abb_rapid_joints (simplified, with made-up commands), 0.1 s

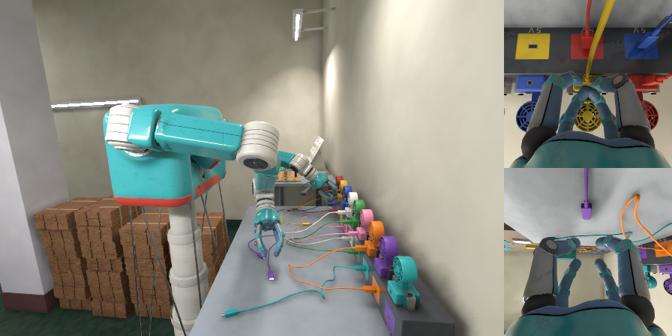R joints 85 12 -109 96 77 -100 134, 351 -144 78, 20 -67 -71, 82 -28 49, 34, tips 0 -24 123, 24 0 123, 0 24 123, -24 0 123. L joints 34 52 -47 102 20 -61 17, 569 321 108, 72 6 -69, -54 67 -51, 1, tips 0 12 120, 15 0 121, 0 -3 116, -5 0 116. Torso joints 517. Base. Camera 466 -827 465, -22 96 -19, 97 22 -5
T_ROB_R: MoveAbsJ [84.7,11.8,-108.8,96.0,77.0,-100.5,134.4], v10, fine, tool0;
T_ROB_R: g_MoveTo 34.4;
T_ROB_R: Set_thumb [0.0,-24.0,123.3];
T_ROB_R: Set_index [23.8,0.0,123.4];
T_ROB_R: Set_middle [0.0,23.8,122.9];
T_ROB_R: Set_ring [-24.5,0.0,123.2];
T_ROB_L: MoveAbsJ [34.3,52.0,-46.9,101.5,19.9,-61.1,17.1], v10, fine, tool0;
T_ROB_L: g_MoveTo 1.0;
T_ROB_L: Set_thumb [0.0,11.5,119.6];
T_ROB_L: Set_index [14.6,0.0,121.0];
T_ROB_L: Set_middle [0.0,-2.9,115.7];
T_ROB_L: Set_ring [-5.4,0.0,116.1];
Set_torso [517.1];
Set_base [0.0,0.0,0.0];

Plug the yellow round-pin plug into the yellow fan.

T_ROB_R: MoveAbsJ [84.6,11.8,-108.9,95.6,77.0,-100.3,133.9], v20, fine, tool0;
T_ROB_R: g_MoveTo 34.1;
T_ROB_R: Set_index [24.6,0.0,123.7];
T_ROB_R: Set_middle [0.0,24.5,122.9];
T_ROB_R: Set_ring [-24.7,0.0,122.7];
T_ROB_L: MoveAbsJ [33.9,50.9,-46.7,100.1,16.1,-59.0,18.2], v60, fine, tool0;
T_ROB_L: g_MoveTo 0.0;
T_ROB_L: Set_thumb [0.0,-17.9,93.4];
T_ROB_L: Set_index [-27.4,0.0,75.1];
T_ROB_L: Set_middle [0.0,27.0,81.6];
T_ROB_L: Set_ring [27.1,0.0,80.8];
Set_base [-0.1,0.0,0.0];
